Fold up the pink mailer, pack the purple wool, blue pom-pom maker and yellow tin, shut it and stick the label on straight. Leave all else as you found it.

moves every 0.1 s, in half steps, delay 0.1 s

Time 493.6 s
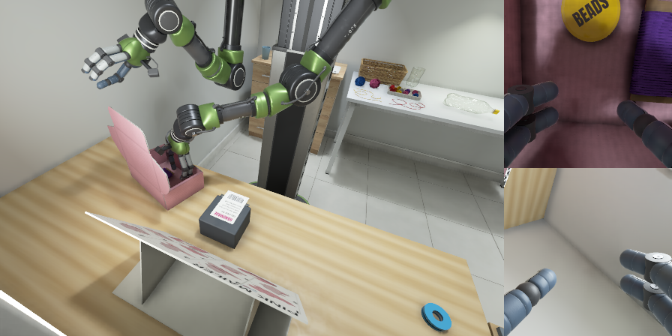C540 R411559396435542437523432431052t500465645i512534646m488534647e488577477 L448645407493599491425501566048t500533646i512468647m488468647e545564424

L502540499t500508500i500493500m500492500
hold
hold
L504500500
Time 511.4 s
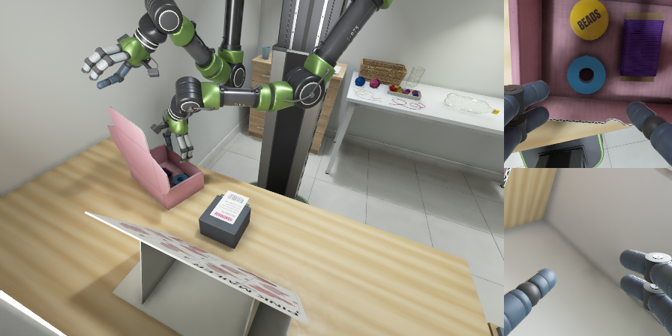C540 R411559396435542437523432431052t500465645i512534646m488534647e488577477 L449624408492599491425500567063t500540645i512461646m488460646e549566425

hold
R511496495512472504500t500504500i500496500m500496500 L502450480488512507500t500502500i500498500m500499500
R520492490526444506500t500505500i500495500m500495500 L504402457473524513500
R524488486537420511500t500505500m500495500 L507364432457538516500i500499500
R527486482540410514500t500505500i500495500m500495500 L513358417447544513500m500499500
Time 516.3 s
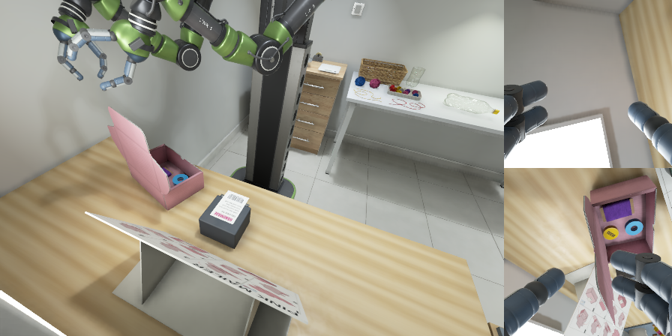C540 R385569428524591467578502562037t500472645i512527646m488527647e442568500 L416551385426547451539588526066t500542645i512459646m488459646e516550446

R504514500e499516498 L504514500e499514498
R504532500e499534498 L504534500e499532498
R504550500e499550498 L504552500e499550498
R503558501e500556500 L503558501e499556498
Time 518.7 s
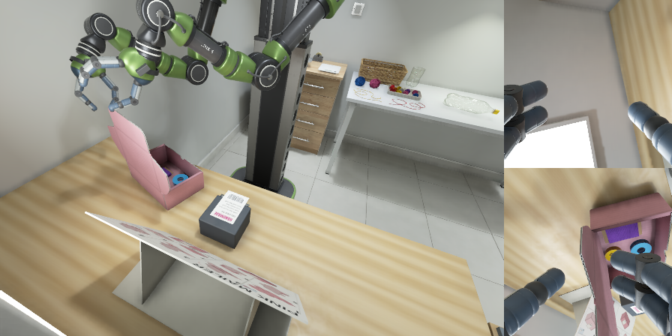C540 R386593429524591467578502562037t500472645i512527646m488527647e447584504 L415566385427547451539588526066t500542645i512459646m488459646e517563446

L514538514499500503500
L533528534496500506500
L549520551492500512500
L558516563486500519500t500501501
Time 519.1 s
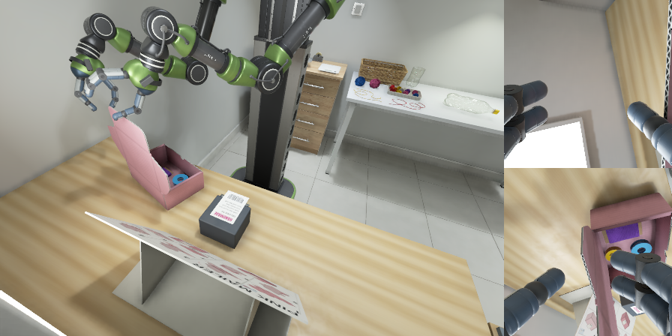C540 R386594428524591467578502562037t500472645i512527646m488527647e447584504 L417571387426545450538589525064t500541645i512459646m488459646e519566448

L564524567483500527500
L564534567480500530500t500505501
L560544562480500530500t500508501
L552554554483500527500t500512500
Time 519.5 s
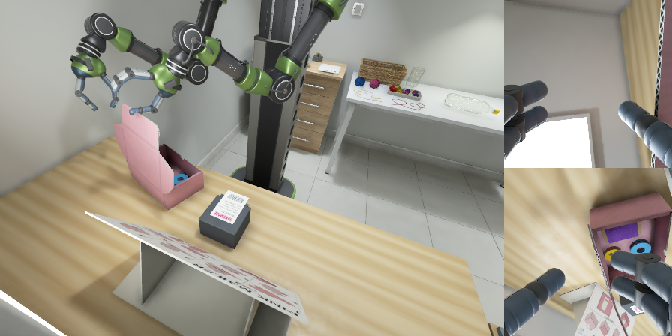C540 R387593429524591467578502562037t500472645i512527646m488527647e447584504 L427573397421531447525595517057t500533645i512459646m488459646e532577457

L542564543486500523500t500516501
L531568535488500518500t500518500
L522564523490500517500t500516500
L518556517491500515500t500512499
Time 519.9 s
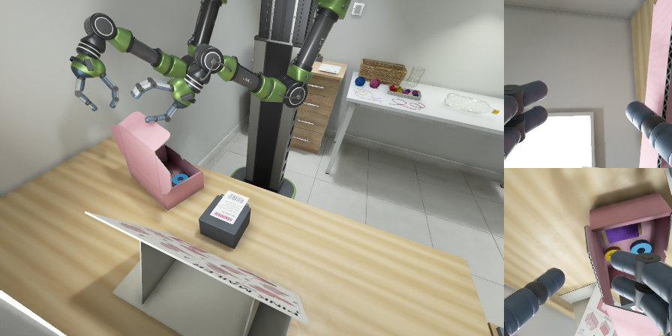C540 R386594429524591467578502562037t500472645i512527646m488527647e447584504 L433582404418518445515598510066t500543645i512459646m488459646e547585466

L519530514492500512500t500508500
L526488515t500504500
L534450519t500502500
L538426519t500499500
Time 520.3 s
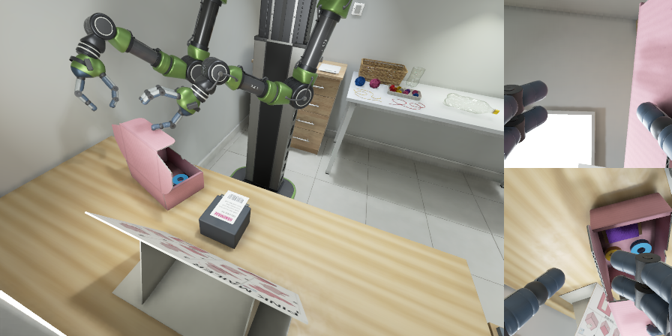C540 R386593429524591467578502562037t500472645i512527646m488527647e447584504 L436585406418511444509599506073t500550645i512459646m488459646e555588470

R511504489 L536436509490514496500t500493500i500508500m500508500
R525516470500498500500 L527464491471536486500t500488500i500512500m500512500
R530520462 L517492473451558475500t500488500i500512500m500512500
R526516470 L516504465438570465500t500488500i500505500m500505500
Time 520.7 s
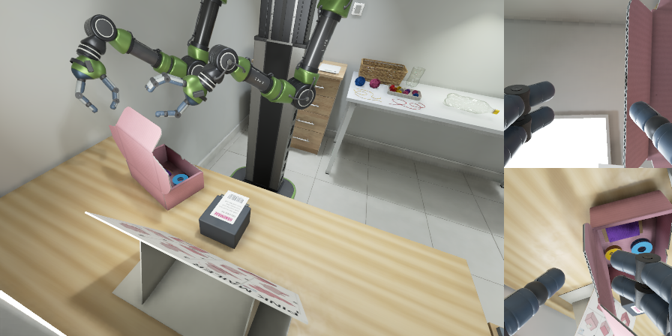C540 R388595426524591467578502562037t500472645i512527646m488527647e448584504 L440576407413510452513599497057t500541645i512467646m488467647e557588470

L518504465436574459500t500488500i500505500m500505500
R507502495 L523500467436574455500t500493499i500506499m500506499
L528498469437574452500t500498500i500503500m500503500
L535498470438576450500t500495499i500504499m500504499
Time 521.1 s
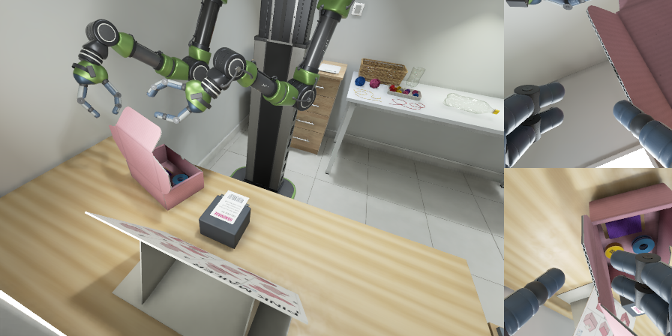C540 R390597423524591467578502563037t500472645i512527646m488527647e449584503 L443577402403519485524587457038t500529645i512474646m488474646e556587466

L543500467440578449500t500485497i500509498m500510498
L549500462441578451500t500498500i500501500m500501500
L555502456444578452500t500503501i500496501m500496501
L561504449444580452500
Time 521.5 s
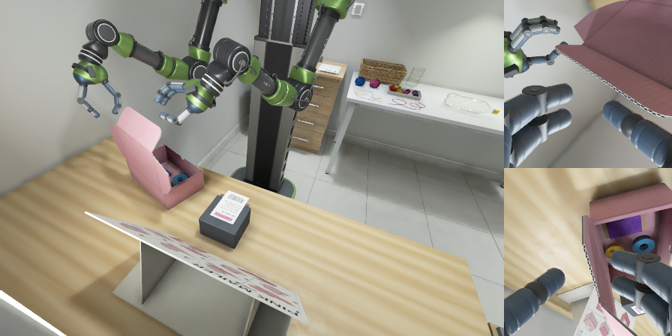C540 R390597423524591467578502563037t500472645i512527646m488527647e449584503 L449578397412545514518560422027t500522644i512478645m488479645e550584457

L561508438442580454500
L559512428441582455500
L549526413440582460500
L533540396439582462500
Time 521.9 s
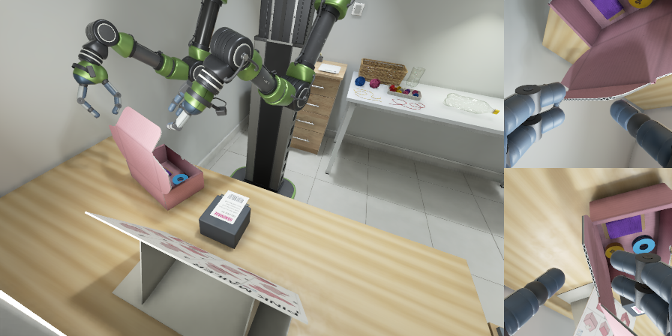C540 R390597423524591467578502563037t500472645i512527646m488527647e449584503 L458580388437571530491531405037t500527645i512473646m488474646e545579446

L511564385440576470500
L485586385442566479500
L475586407454548489500
L478560442470528495500
